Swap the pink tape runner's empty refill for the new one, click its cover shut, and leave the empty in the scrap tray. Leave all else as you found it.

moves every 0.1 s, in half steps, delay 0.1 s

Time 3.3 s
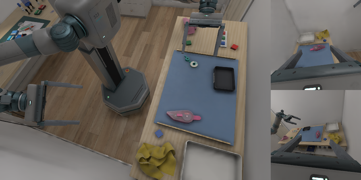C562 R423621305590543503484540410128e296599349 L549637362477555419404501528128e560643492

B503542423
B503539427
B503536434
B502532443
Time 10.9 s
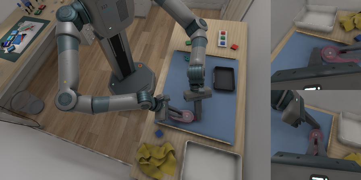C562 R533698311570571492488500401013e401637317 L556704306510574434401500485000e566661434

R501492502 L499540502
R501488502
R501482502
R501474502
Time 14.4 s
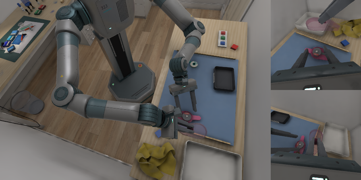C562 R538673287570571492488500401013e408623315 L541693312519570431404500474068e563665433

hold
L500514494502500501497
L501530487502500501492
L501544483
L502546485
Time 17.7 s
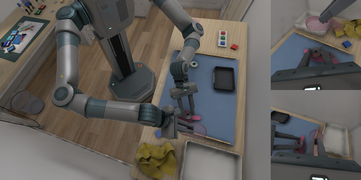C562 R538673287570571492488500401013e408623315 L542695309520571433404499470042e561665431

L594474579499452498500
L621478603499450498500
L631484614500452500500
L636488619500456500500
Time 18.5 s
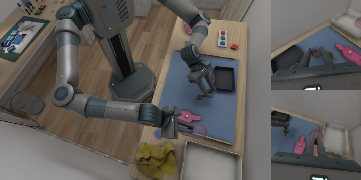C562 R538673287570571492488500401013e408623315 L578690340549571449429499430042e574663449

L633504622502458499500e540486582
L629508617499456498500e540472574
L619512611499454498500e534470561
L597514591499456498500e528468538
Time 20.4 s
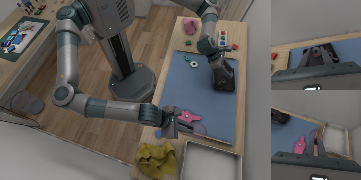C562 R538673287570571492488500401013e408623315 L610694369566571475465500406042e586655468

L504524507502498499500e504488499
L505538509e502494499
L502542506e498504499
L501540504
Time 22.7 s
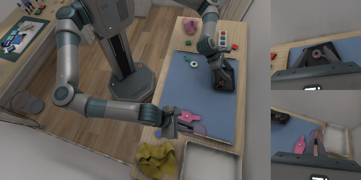C562 R538673287570571492488500401013e408623315 L611696370565571474462500407072e587652470

L434474540504574505500
L411478559504582507500e527450638
L391484575506584507500e521446644
L377490585506586507500e512442644
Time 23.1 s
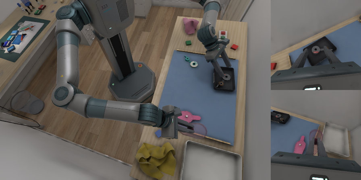C562 R538673287570571492489500401013e408623315 L603692374550573454432501426072e592646487

L370498591508586506500e504442638
L371504593508586506500e497442628
L380508589507586504500
L392512579507586504500
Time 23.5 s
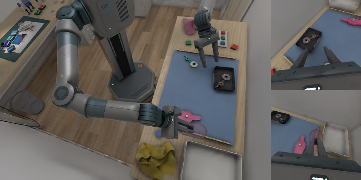C562 R538673287570571492488500401013e408623315 L584691388523577440407501465072e593637509

L414512562507576502500
L437512543505562503500
L462508526502544501500
hold
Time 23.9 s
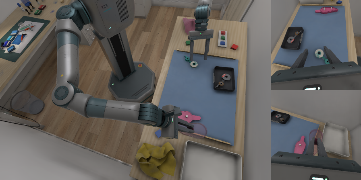C562 R538673287570571491488500401013e408623315 L569693399497579439400501506072e592631522

hold
hold
hold
hold
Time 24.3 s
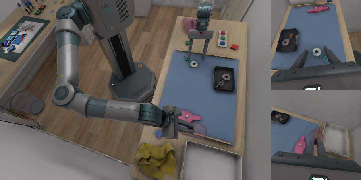C562 R538673287570571492488500401013e408623315 L567694400490579440401500517072e591630523

hold
hold
L498520499502500499494
L496540495504500499488
L495554491
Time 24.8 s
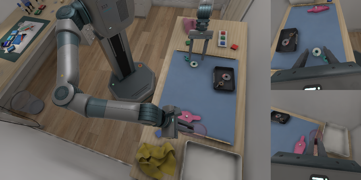C562 R538673287570571492488500401013e408623315 L567696400490580440401500517060e591630523

L495554489
L495542491
L496530493
L495516497
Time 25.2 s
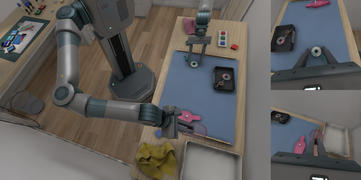C562 R538673287570571492488500401013e408623315 L567704398490580441401500517060e591634520

L496510499
hold
hold
hold
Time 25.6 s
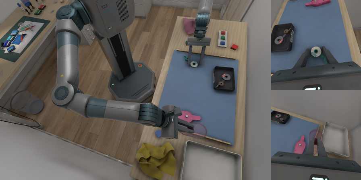C562 R538673287570571492488500401013e408623315 L566706398490580441401500517060e591635519

L498498501500500500460
L498496501500500500460
L498496501500500500460
L498496501500500500490
L498498501500500500490
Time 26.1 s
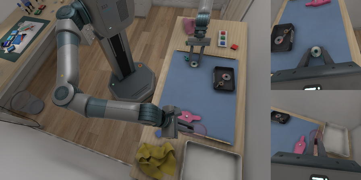C562 R538673287570571492488500401013e408623315 L566706398490580441401500517046e591635519

L498498501500500500490
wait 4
L496488501
L496476501
L498460501e506480498
L498450499500498500500
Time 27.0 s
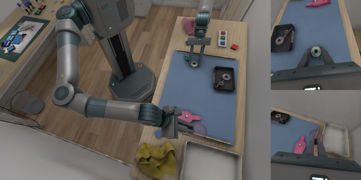C562 R538673287570571492488500401013e408623315 L566704398490580441401500517046e591635519

L494446487500488500500
L491448469500478500500
L481452433500468500500
L473456399499462498500
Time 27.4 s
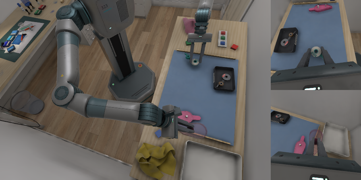C562 R538673287570571491488500401013e408623315 L566696395493580441401499510046e592632518

L464462369499460498500
L458470354498462499500
L454478349498464499500e482548301
L454482347498468499500e470538303
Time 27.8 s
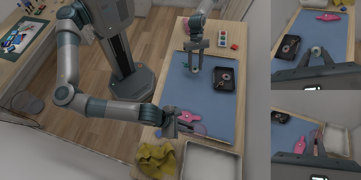C562 R538673287570571491488500401013e408623315 L561691375506581441401500490046e594640495

L454488347498468499500e459528306
L452494347499470498500e443530310
L452498347499470498500e433524317
L452502347500470500500e421520325
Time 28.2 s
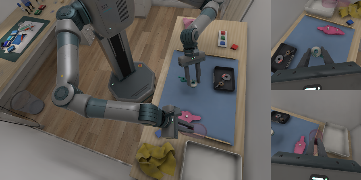C562 R538673287570571491488500401013e408623315 L554690351516580443404500473046e589645465

L454508349498468501500e410514332
L455514351498468499500
L457522358498466499500
L460528370498464499500
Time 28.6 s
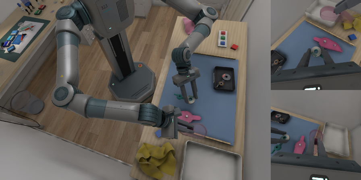C562 R538673287570571492488500401013e408623315 L547691326526581447410500456046e575648438

L469530401498466499500
L481530433498472499500
L490522465498482499500
hold
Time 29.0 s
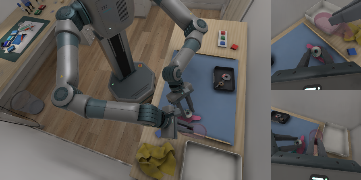C562 R538673286570571492488500401013e408623315 L542696310535580452419500441046e559649419

L501504498500496500500
hold
L501498502
hold
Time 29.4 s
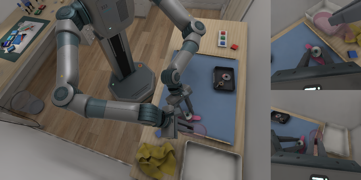C562 R538673287570571492488500401013e408623315 L542697309537580452421500439046e556650416

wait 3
L501498504
L504498505
hold
hold
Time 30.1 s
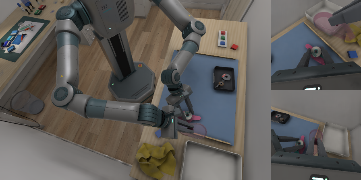C562 R538673287570571492488500401013e408623315 L542697309537580453421500439046e556650416

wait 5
L499498502
L496500501
L496502501
L496504501
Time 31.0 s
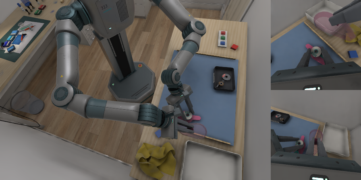C562 R538673287570571492488500401013e408623315 L542698309537580453421500439046e556650417

L499506502
L499508502
L501512504
L501514502
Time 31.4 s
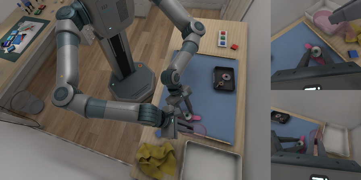C562 R538673287570571492488500401013e408623315 L542699309537580453421500439046e556651416

L501516504
L499516502
L499512502
L499508502
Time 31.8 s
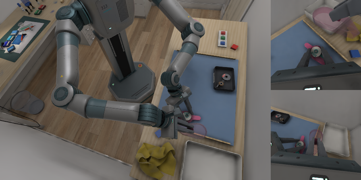C562 R538673287570571492488500401013e408623315 L542702309537580453421500439046e555652417

hold
hold
hold
L501498504500500500513
